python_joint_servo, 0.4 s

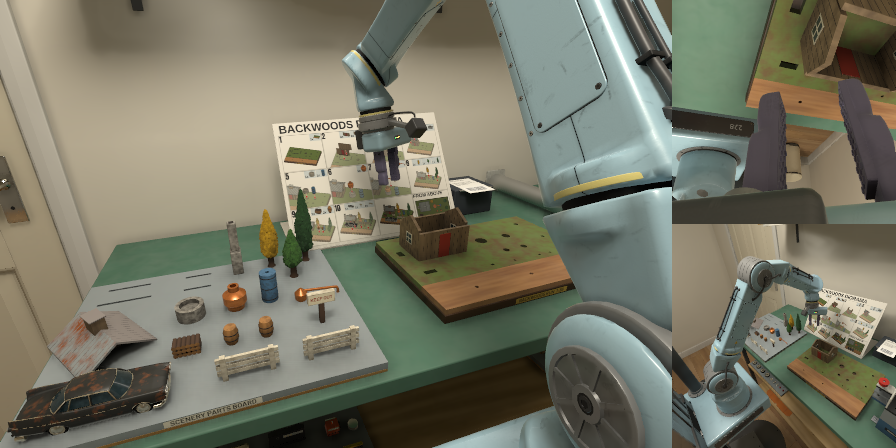R joints 10 31 12 91 -36 81 -48, 564 -30 183, -16 -10 -98, 53 -85 0, 29. Torso joints 519. Base. Camera -37 244 370, 88 -26 -39, -29 -96 -3
arm.servo_j([0.168, 0.541, 0.216, 1.593, -0.621, 1.408, -0.830])
arm.gripper.move(0.029)
torso.move(0.519)
base.move(0.000, 0.000, 0.000)

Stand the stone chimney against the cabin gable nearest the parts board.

arm.servo_j([0.045, 0.549, 0.289, 1.535, -0.690, 1.464, -0.950])
